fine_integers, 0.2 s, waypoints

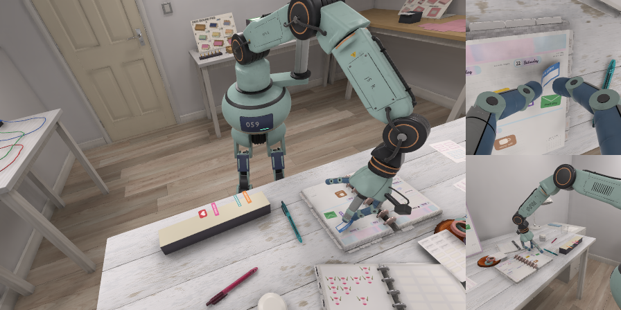R 549 240 809, 11 -32 -94, -23 -93 29, 79, tips 0 -10 148, 16 10 149, -98 57 127. Base. Camera 942 23 1353, -78 -14 -62, -6 99 -14
54937,24029,80933,28070,-3053,2117,7885,0,-1038,14844,1619,1008,14899,-9752,5674,12684,0,0,0

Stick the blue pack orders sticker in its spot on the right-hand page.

54921,24063,80971,28073,-2989,2161,7932,0,-1035,14846,1622,1020,14827,-9769,5685,12664,5,43,1
